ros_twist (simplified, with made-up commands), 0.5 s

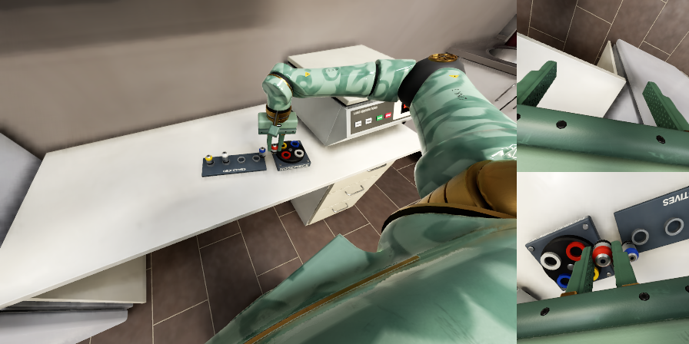R 497 -326 851, 0 0 -100, 53 85 0, 23. L 402 404 1004, 0 0 -100, 0 100 0, 110. Base. Head -34 52. Camera 174 -42 1260, 51 -34 -79, -56 -83 0

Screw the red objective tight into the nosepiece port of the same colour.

right_twist: {linear: {x: -0.033, y: -0.074, z: -0.027}, angular: {x: -0.01, y: 0.01, z: 0.41}}
right_gripper: {position: 0.018}
left_twist: {linear: {x: 0.000, y: 0.000, z: 0.000}, angular: {x: 0.00, y: 0.00, z: 0.00}}
left_gripper: {position: 0.110}
cmd_vel: {linear: {x: 0.000, y: 0.000}, angular: {z: 0.000}}
head: {pan: 0.00, tilt: 0.00}
